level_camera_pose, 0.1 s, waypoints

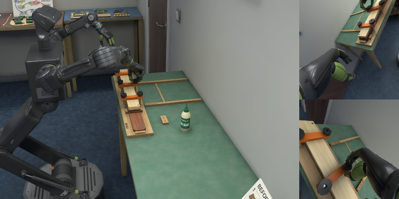R -86 815 1700, 0 100 -1, 76 1 65, 25, tips 16 27 124, 24 67 125, 6 66 125, -10 42 56, -22 42 51. L -295 765 2107, 0 100 0, -92 0 40, 37, tips 15 -21 124, 23 -73 125, 6 -73 125, -10 -40 66, -22 -39 60. Base. Camera 916, 0 48 87, 100 0 0
R479704675500600499576501565025t500500500i500500500m500500500r500500500l500500500 L426691777500600500408500540037t500500500i500500500m500500500r500500500l500500500 B500500500

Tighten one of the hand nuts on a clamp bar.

R479703675500600500600500507010t502512497i499494498m500493498r499500500l500500501 L426691777500600500408500539037 B500501500
